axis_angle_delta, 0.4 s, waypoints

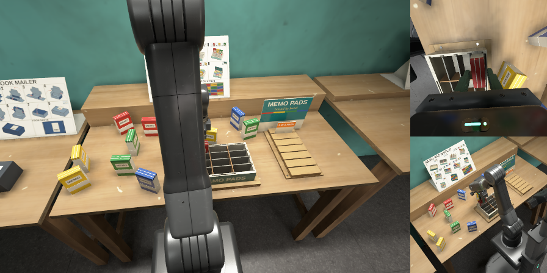R 469 -46 120, 0 0 -100, 100 0 0, 40. Base. Head -6 44. Camera -87 -9 698, 71 -8 -70, -11 -99 0

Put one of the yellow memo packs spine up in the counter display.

position: 1.7 -0.9 4.0; rotation: 0.00 -0.01 -1.00 3.6; gripper: 3.2
base: 0.0 0.0 0.0
head: 0.1 0.0
